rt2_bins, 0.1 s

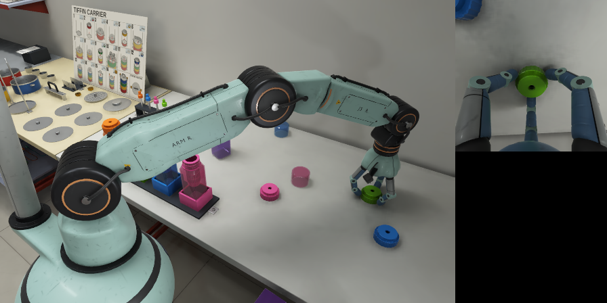R 520 -426 19, 1 0 -100, 58 81 1, 53, tips 0 -34 147, 30 18 146, -30 18 147. Base. Camera -244 -507 671, 64 49 -59, 58 -81 -5

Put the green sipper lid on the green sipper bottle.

0 128 128 128 128 128 128 191 128 131 127 124 126 126 132 126 126 128 128 128
